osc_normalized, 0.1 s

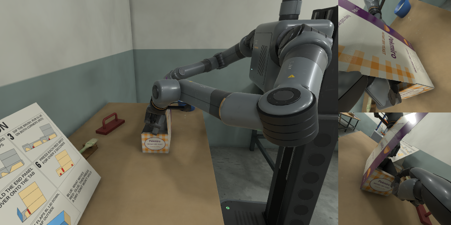R 543 -79 68, 13 33 -94, 33 88 35, 0, tips 35 77 95, 30 111 120, 6 41 65, -13 37 59. L 523 151 82, 25 9 -96, -31 95 1, 8, tips 18 -30 105, 26 -65 109, 6 -44 75, -13 -41 67. Base. Camera 358 841 440, 13 -92 -37, -99 -14 -1

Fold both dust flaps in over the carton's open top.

[0.002, 0.002, 0.018, 0.000, 0.000, 0.000, 1.00, 0.000, 0.000, 0.000, 0.000, -0.009, -0.001, 0.000, 0.000, 0.000, 0.000, 0.000, 0.000, 0.004, 0.058, 0.102, -0.012, -0.004, 0.014, 0.74, 0.001, -0.001, 0.008, 0.000, 0.000, 0.000, 0.000, 0.000, 0.000, 0.000, 0.000, 0.000, 0.000, 0.000, 0.000]
